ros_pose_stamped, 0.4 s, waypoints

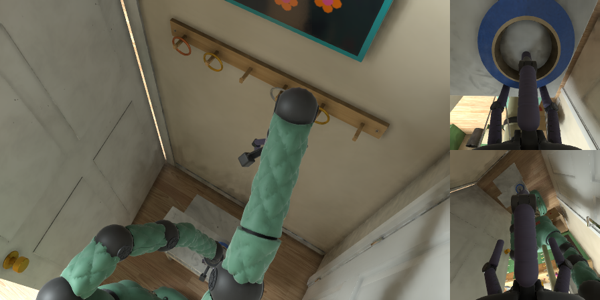R 563 -129 1433, 0 0 -100, 0 -100 0, 102. L 434 -24 511, 0 0 -100, 50 -86 0, 65. Camera 165 -216 2233, 40 24 -88, 54 -84 2
right_pose: {position: {x: 0.5630, y: -0.1295, z: 1.4330}, orientation: {x: -1.000, y: 0.000, z: 0.001, w: 0.000}}
right_gripper: {position: 0.1019}
left_pose: {position: {x: 0.4336, y: -0.0243, z: 0.5109}, orientation: {x: 0.965, y: 0.261, z: -0.002, w: 0.001}}
left_gripper: {position: 0.0650}

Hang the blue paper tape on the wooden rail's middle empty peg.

right_pose: {position: {x: 0.5631, y: -0.1293, z: 1.4330}, orientation: {x: -1.000, y: 0.000, z: 0.001, w: 0.000}}
left_pose: {position: {x: 0.4333, y: -0.0245, z: 0.5110}, orientation: {x: 0.965, y: 0.261, z: -0.001, w: 0.002}}
left_gripper: {position: 0.0229}
